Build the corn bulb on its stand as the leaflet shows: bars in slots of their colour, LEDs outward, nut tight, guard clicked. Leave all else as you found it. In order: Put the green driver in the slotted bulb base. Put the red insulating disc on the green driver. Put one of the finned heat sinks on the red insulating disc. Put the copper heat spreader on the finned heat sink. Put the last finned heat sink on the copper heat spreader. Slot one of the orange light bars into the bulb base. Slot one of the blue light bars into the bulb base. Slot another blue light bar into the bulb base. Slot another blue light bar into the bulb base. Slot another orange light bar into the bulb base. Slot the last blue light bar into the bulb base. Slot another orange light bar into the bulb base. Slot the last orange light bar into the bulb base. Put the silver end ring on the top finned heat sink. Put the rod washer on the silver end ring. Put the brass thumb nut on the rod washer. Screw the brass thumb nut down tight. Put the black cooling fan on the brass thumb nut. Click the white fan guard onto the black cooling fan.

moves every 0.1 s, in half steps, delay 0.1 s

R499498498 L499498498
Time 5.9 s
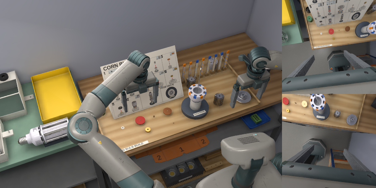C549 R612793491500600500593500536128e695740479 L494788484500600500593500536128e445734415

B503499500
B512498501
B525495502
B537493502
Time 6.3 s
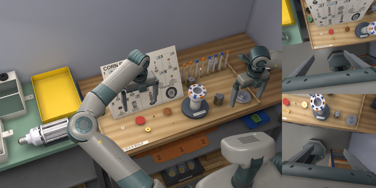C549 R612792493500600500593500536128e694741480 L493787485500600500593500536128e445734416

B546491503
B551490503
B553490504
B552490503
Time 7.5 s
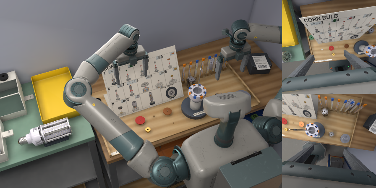C549 R602792534500600500592500538128e684740523 L483787524500600500592500538128e436733455

hold
hold
hold
hold
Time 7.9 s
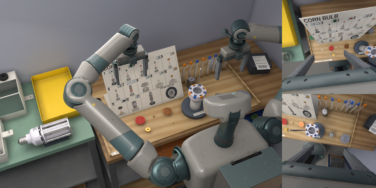C549 R601793535500600499593500538128e684741524 L483788525500600500592500538128e436734455

hold
hold
hold
R517508520 L483512499497490499500
R537516542500500500481 L466528499495476497500
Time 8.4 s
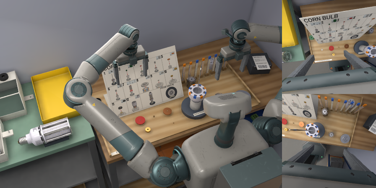C549 R601793535500600500593500538128e684741524 L483788525500600500592500538128e436734455

R563530570 L439556493492456496500
R579540585500502500462e547558489 L420578489492442494500
R588548593e547556484 L404594477489426491500
R587550591 L394604468487416487480
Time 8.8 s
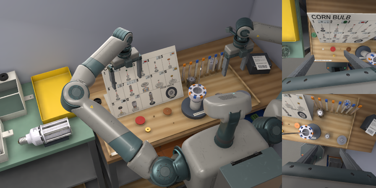C549 R609797544500600499593501538079e690747523 L475795524502600497583500555128e432738453

R577544578 L387606466489408485500
R561534562 L384606469491402484460e440566434
R538520538 L386606487492398482460e448566439
R519508519 L391608507496396480488e458564451
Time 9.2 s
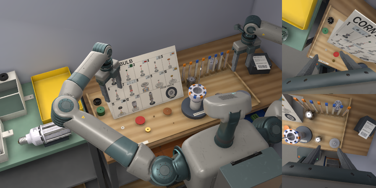C549 R622805558499600499593501537072e696755520 L458812520513599493547500588078e422749443

L408618533497400480500
L425624552501408483500
L451622563502424487500
L473612559503440491500
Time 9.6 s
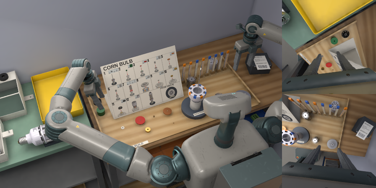C549 R624806560500600499593500537072e697757520 L442831523526597502492500600066e416760437

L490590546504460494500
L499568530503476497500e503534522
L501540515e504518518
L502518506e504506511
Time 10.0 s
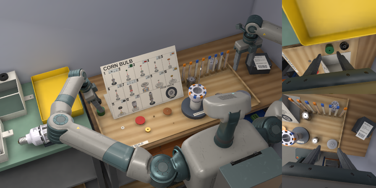C549 R624806560500600500593500537072e697757520 L438848531529595510464501593066e415769440

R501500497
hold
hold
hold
